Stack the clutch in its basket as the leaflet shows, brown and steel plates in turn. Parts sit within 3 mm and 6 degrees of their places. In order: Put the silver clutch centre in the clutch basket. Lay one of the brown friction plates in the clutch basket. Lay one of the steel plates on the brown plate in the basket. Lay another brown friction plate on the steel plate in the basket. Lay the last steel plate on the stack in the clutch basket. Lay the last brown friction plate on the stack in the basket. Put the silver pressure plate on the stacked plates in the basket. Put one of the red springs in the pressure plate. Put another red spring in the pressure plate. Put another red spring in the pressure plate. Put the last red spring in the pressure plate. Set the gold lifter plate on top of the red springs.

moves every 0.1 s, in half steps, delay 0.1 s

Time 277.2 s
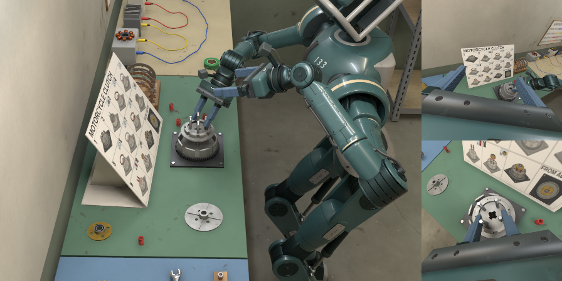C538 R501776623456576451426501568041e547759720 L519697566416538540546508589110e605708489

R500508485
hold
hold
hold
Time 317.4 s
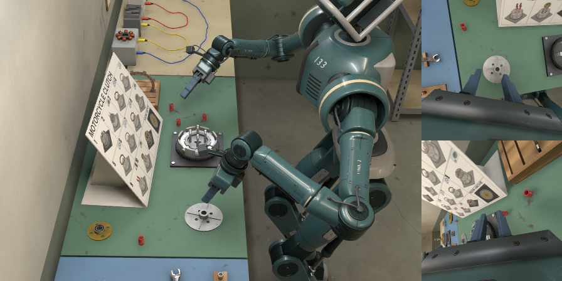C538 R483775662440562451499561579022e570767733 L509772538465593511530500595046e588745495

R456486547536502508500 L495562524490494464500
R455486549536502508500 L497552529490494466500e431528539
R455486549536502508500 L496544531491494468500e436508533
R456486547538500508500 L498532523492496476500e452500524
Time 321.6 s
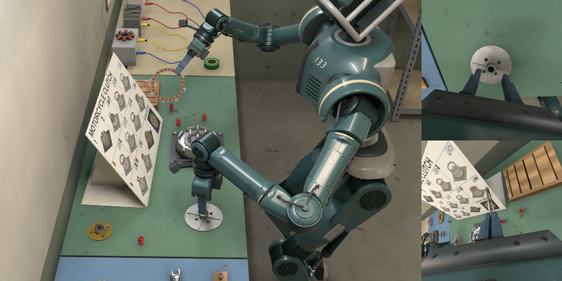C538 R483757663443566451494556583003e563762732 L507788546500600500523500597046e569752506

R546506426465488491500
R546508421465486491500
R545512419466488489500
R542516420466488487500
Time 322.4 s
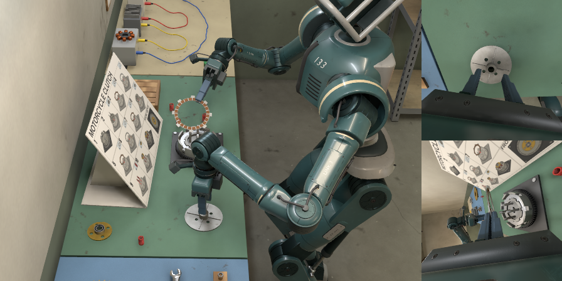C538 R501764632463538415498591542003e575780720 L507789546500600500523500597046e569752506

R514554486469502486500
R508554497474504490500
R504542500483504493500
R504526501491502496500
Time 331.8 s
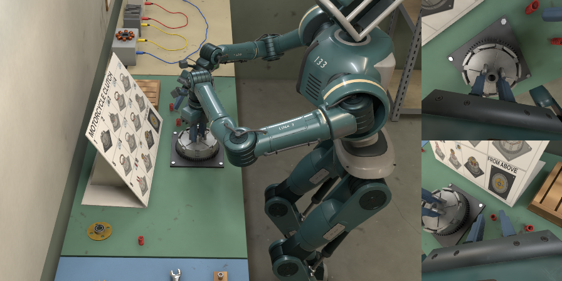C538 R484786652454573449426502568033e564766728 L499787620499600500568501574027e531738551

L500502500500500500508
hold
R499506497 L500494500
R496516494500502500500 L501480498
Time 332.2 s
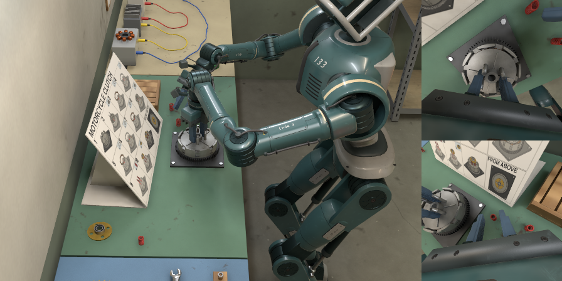C538 R484786652454573449426502568033e564767728 L499787620499600500568501574035e531738551

R495528491 L499460497
R493536491499502502494 L497444492499498502500
R492532493 L489448472502494505500
R494522493500500500479 L482466448505490510500
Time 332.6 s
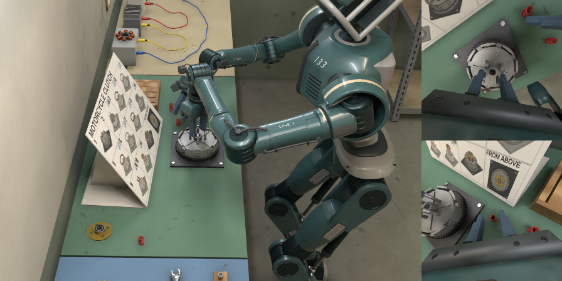C538 R482791651453572449427501569031e564769726 L499779619498600500567501574035e530734551

R498512495 L473486425507484516500
L469502410507480520497
R500502500 L468514401506478522500
L467516399508478523500
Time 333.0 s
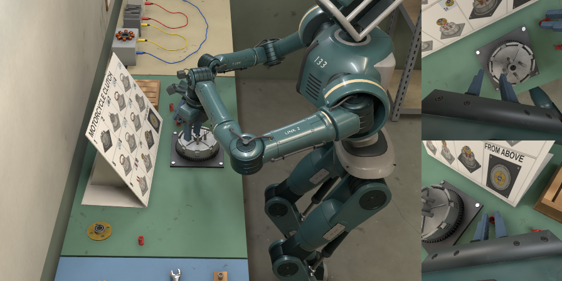C538 R482794650453572449427501569014e564770725 L494775604487599504558505581034e535733535

L466514401508480523500
L464514400506478522500
R500496500 L464514400506478522500
R503486497 L465514398508478523500
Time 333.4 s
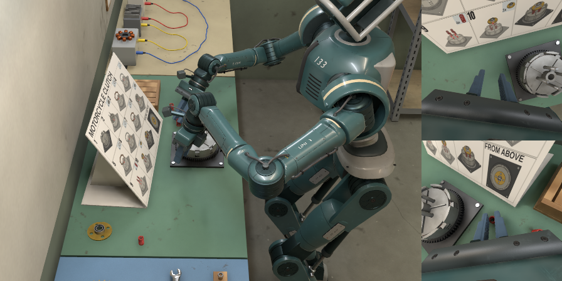C538 R482794650453572449427501569014e564770725 L486778579467594506541508591032e550735514

R510466487 L467514399508480523500
R520450476 L467514397508478523500
R532442461499500502500 L467514399508478523500
R543440450 L467516397508478523500
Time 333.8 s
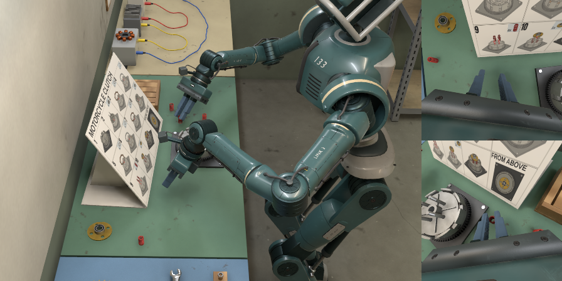C538 R485786646453572449427501569014e562769725 L478781556451587505524508597032e563736503

R549442442501500503500 L467514397508478523500
R548444437 L467514399508478523500
R548452433499500502500 L468512401506480522500
R547462428498500499500 L471512405507480520500
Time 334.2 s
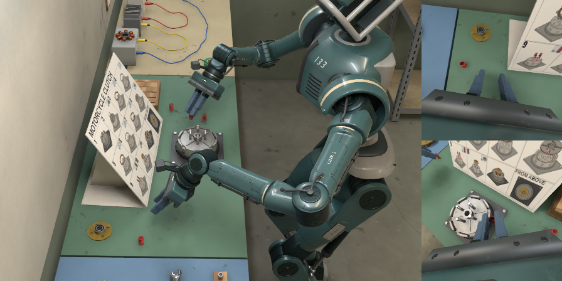C538 R496773633451571450428500569014e556769717 L471784534436577501507504600032e573736498

R542480432 L477510427506484517500
R536496441 L485506451504488512500e509494495
R524508460501498498500 L492504476e503494497
R513510477501498496500 L497500490
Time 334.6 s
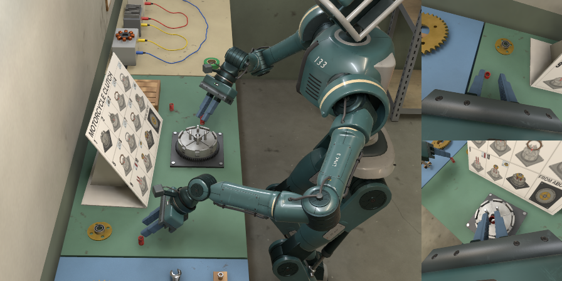C538 R504770620452571449428500569014e552772707 L467786520428570497496500600032e576736496

R506508491 L500502500500500500500
hold
hold
L500500500
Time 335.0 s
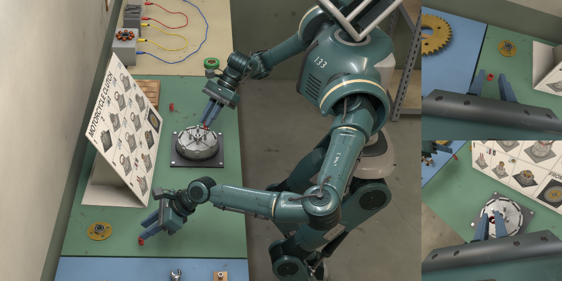C538 R505771618453572449427501568014e551772706 L466786519428569497496500600032e576736496

L500500500
R499504502
R499508502
R497512501501502498500
R499518502
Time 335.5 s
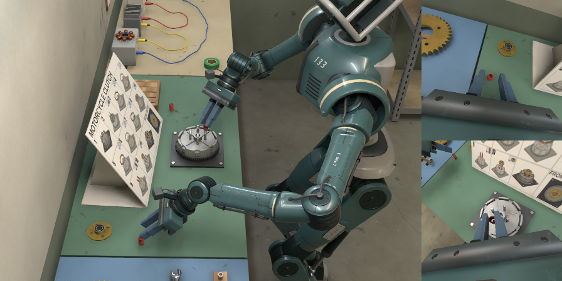C538 R505773618453573450428501569014e552772707 L466786519428569497496500600032e576736496

R500528500
R500536500
R500536500
R502530501
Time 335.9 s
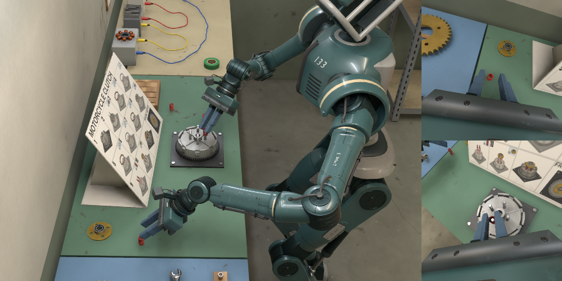C538 R505780618454573450428502569014e555775708 L466786519428569497496500600032e576736496

R501518503
R500506500
hold
hold
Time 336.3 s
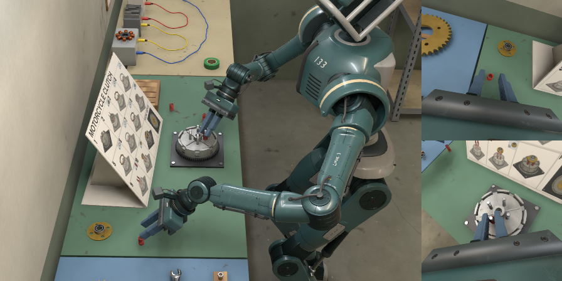C538 R505782618453573450428501569014e557775709 L466786519428569497496500600032e576736496

R500500500500500500510
R500500500500500500508
hold
hold
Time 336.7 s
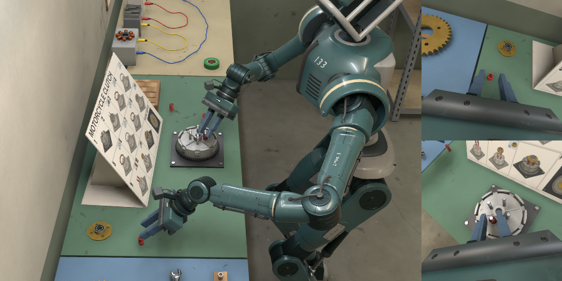C538 R505782618453573450428501569022e557775708 L466786519428569497496500600032e576736496

hold
R501492503 L498506499
R503482503 L494514500
R505470510 L489522500502500501500
R508460518 L487530501501500503495
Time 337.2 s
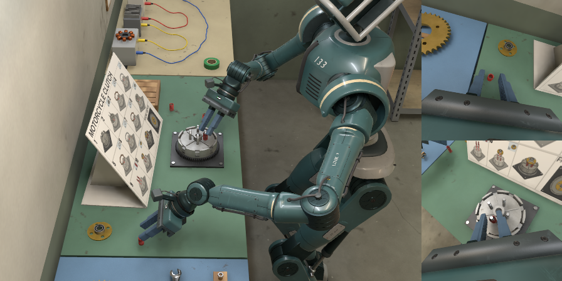C538 R506780619454573450428502569022e556775709 L465788519428569497496500600032e575737497

R507468537 L488528502
R504486555501502498510 L493520502500500500484
R499508573501504498500 L496508500
R497524585503506499500 L498502499
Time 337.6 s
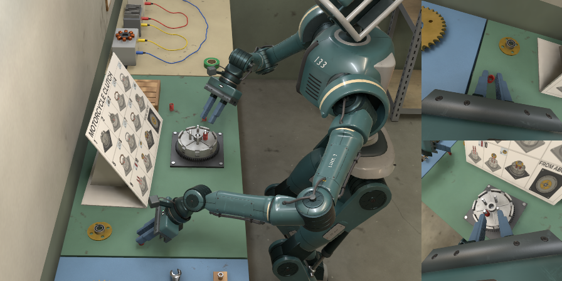C538 R507775631453574451429502570032e559771718 L463793519427569497496499600015e573740499

R497532591503506499500
R496532593501504498500
R495532588501504498500 L500502500500500500495
R496530580503506499500
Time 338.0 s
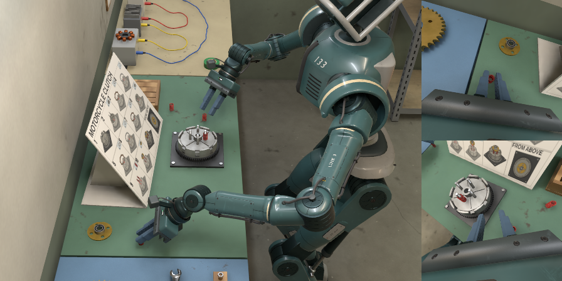C538 R506782650452575453431502573032e572766735 L463793519427569497496499600015e573740499

R497522563e544478536 L501494503
R497514542501502498500e528484522 L504484506500502500500
R498508521501502498500 L508472524500506500500
L515466549500512500500
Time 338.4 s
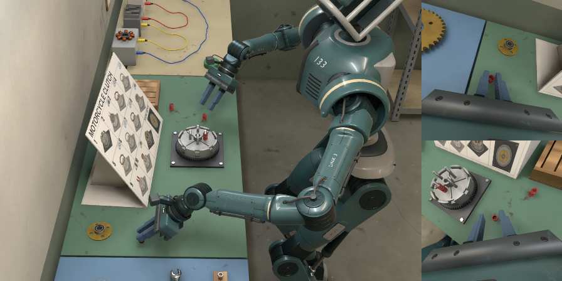C538 R505786660452576455433502574032e579761741 L464790522427569499498499600015e574738498

L524466570500516500500
L532472588500522500500
L536476600500524500500
R500500500 L536476604500524500500
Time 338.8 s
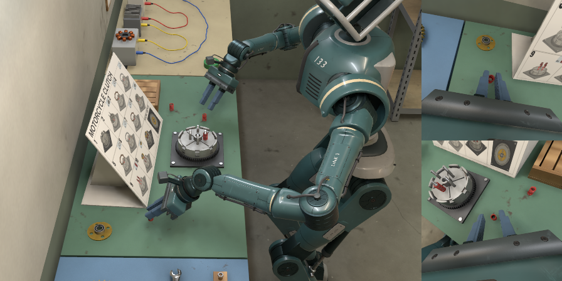C538 R505786660452576456433501575032e579762741 L471784540428569509513500599015e575737497

L536476604502524501500e488496504
L535476602502526501500
L536478600501526498500
L538478601501524498500
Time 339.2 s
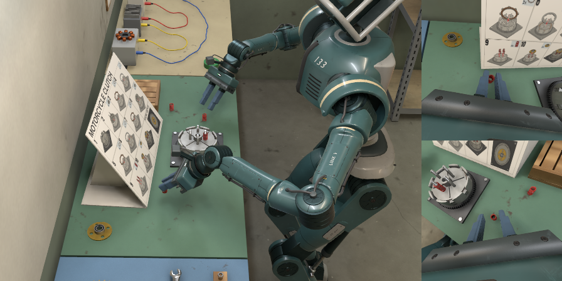C538 R505786660452576456433501575032e579762741 L479779562431569523531500595015e571737499

L537478603500524500500
L536478600500524500500
L537476603500524500500
L537478603502524501500e458506531
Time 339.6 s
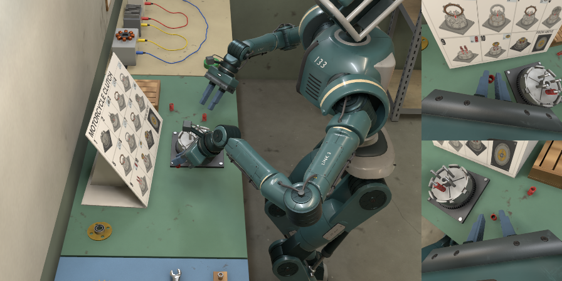C538 R505786660452576456433501575032e579762741 L487774585436569535548500588015e564740504

L538480601502524501500
L538480601500524500500
L534486593500522500500
L531492581501520498500
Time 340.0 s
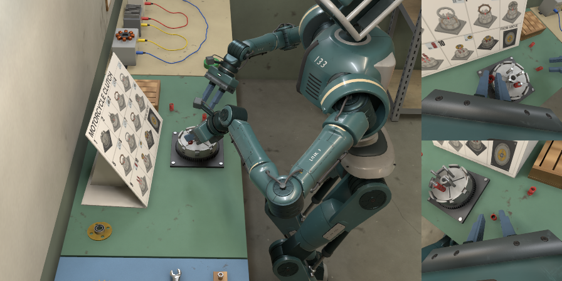C538 R505786660452576456433501575032e579761741 L495770607443569545563500578015e554743513

L521498556501514498500
L512504530500508500500
L506506513
hold
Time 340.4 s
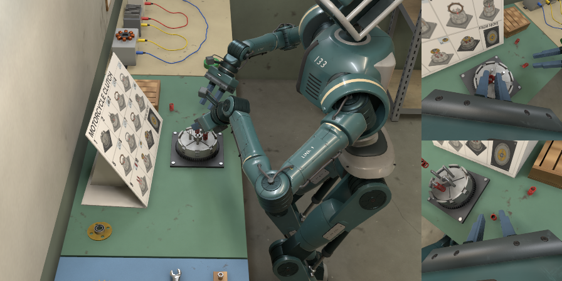C538 R505786660452576456433501575032e579761741 L498770615447569549568500573015e550744517

hold
L501504498
L501508498
L501516498
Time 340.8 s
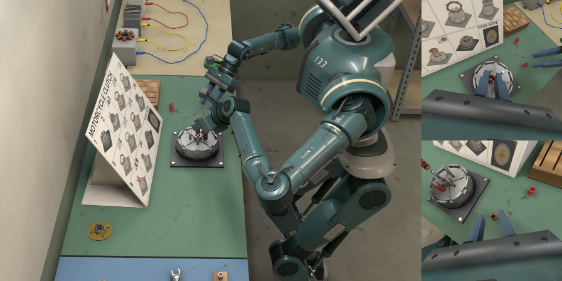C538 R505786660452576456433501575032e579761741 L498771615447569549568500573015e551745517

L500524500
L500532500e506508496
L500538500
L500536500
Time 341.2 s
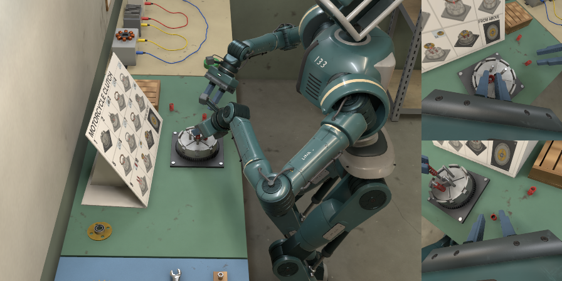C538 R505786660452576456433501575032e579762741 L498777615447569549568500573015e552746517

L502528501
L502514501
L500504500
hold
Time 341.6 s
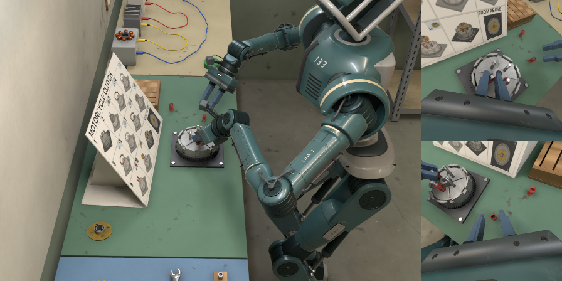C538 R505786660452576456433501575032e579762741 L498782615447569549568500573015e553749517

hold
L500500500501500503510
L500500500501500503508
L500500500500500500500
hold
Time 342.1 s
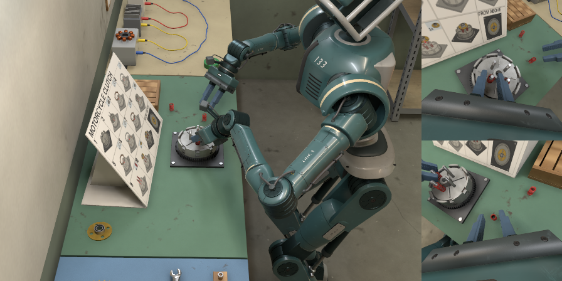C538 R505786660452576456433501575032e579762741 L498782615446568550568500573023e553749517

R500502500 L500498500
R499510497 L503488497
R497520497 L505476493
R494532493 L503464482
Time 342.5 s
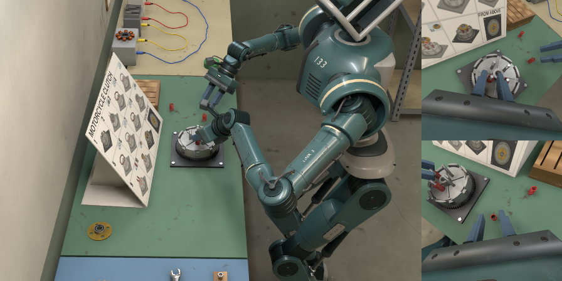C538 R505788660452576456433502575032e579763740 L499779614446568549568500573023e553748516

R492538493502500501494 L499458470501496498500
R492530493 L484468447501492496500
R495520496500500500479 L470486428501488496526
L458500415503486497500
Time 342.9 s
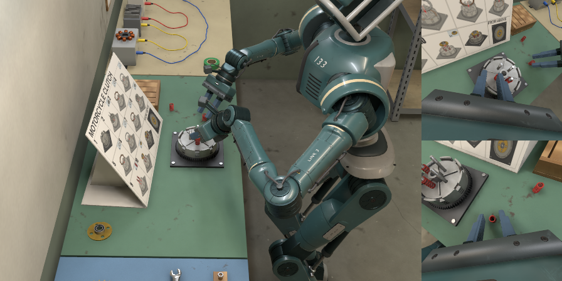C538 R503794659452576456433501575032e580765738 L497773605446569548565498576023e556744512

L452510408504484495500e539474460
L449512405504484495500
L449512405503484497500
L448512407505484498500
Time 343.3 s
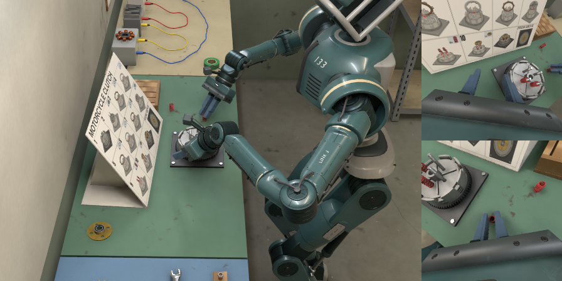C538 R503795659452576456433501575014e580766738 L485775583442569543554494584049e566738502

R498498499 L448512407505484498500
R499490497500500500496 L446514408504482500500
R499476491 L443514409504482501500
R496458473500498500500 L442514413504484501500
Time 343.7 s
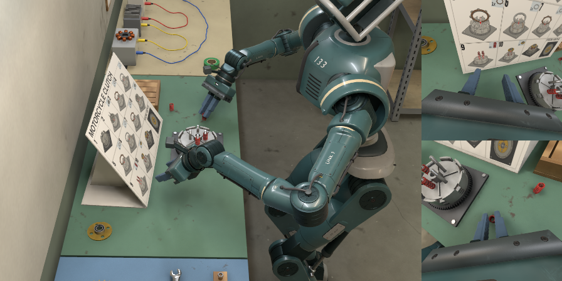C538 R503792658452576456433501575014e579766738 L473777563437568538543490590049e570737499

R492444454 L439516414501484503500
R491436434499496502500 L433520418499484504500e483504511
R489436423499494502500 L429522425499484504500e472504517
R489440414499492502500 L423526429494484504500
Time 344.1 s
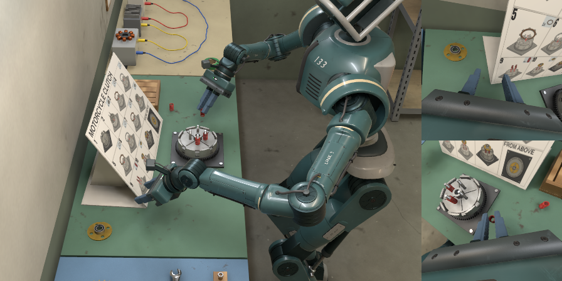C538 R502780647452575454432501573014e570768731 L461781546432566531534490594049e568737500

R489448414498494499500 L420528436491484505500
R489464418498494499500 L419528443489484506500
R491482430500494500500 L425526451489486506500
R495498453 L442520467491490505500
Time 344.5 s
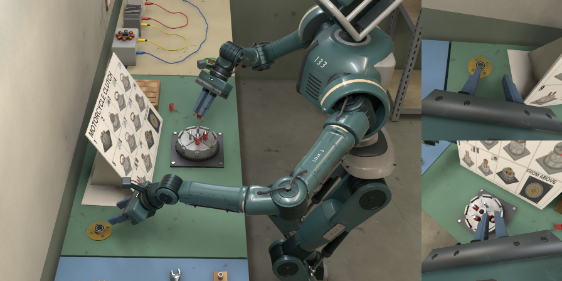C538 R500771629455575452428501569014e554769715 L444787533427565519523497597049e559740508

R499508476501500498500 L462512481495492502500
L481506493
R501502498500500500500
hold
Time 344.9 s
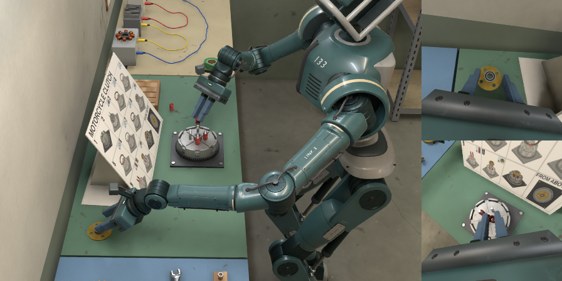C538 R499772624456576452428501569014e550769709 L437789529425565514518500598049e552742514

hold
R499504502 L500500500
R501508503500498500500
R501514503
R501520503
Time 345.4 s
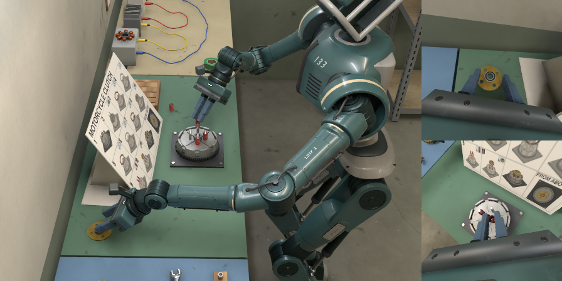C538 R499773624456576452427501568014e551769710 L437789529425565514518500598049e552742514

R500530500
R500536500
R500534500
R500528500
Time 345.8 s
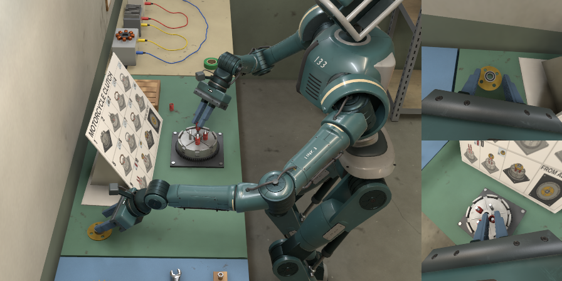C538 R499778624456576452427501568014e554771711 L437789529425565514518500598049e552742514

R500514500
hold
R500500500
hold
R500500500499500502510
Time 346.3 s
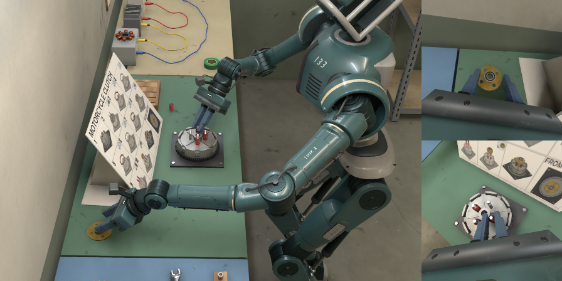C538 R499782624456576452427501568014e555772712 L437789529425565514518500598049e552742514

R500500500499500502508
R500500500500500500500
hold
R500498500
R501488503
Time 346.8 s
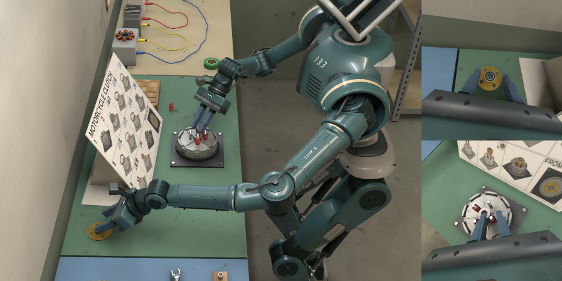C538 R499782624456575452427501568022e555772712 L437789529425565514518500598049e552742514

R504478506
R504466512
R499460523500502500500
R488470542498504499500
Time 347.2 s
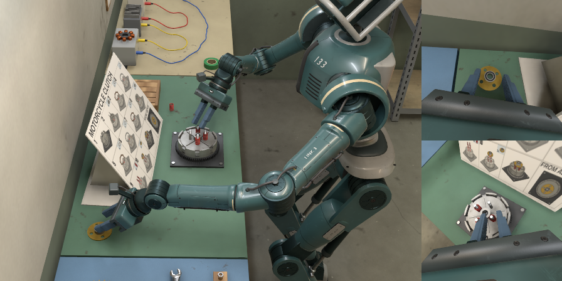C538 R500776626455575451427501568022e554770713 L437789529425565514518500598049e552742514

R477490560497506501510
R466508575499508502500
R459522583499508502500
R456526586497510503500
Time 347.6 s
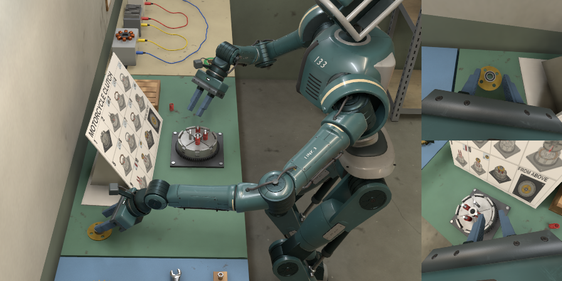C538 R495775638453574453430501571032e557768721 L437789529425565514518500598049e552742514

R456528586497510503500
R456526586499510502500
R456526586499510502500
R458524580499508504500
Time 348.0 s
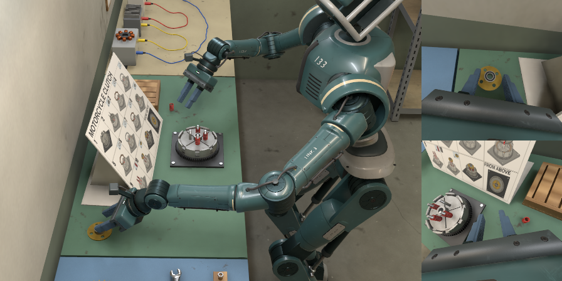C538 R485781657448573455435501576032e565765731 L437789529425565514518500598049e552742514

R463522573499508504500
R473516554499506502500
R482510534500504500500
R492506514
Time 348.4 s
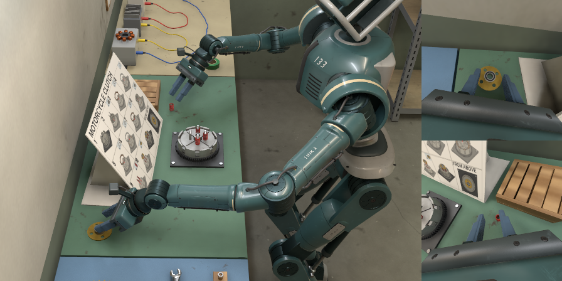C538 R477785672445571457440501580032e569762736 L437789529425565514518500598049e552742514

R499502504
hold
hold
R497510497
R496520494
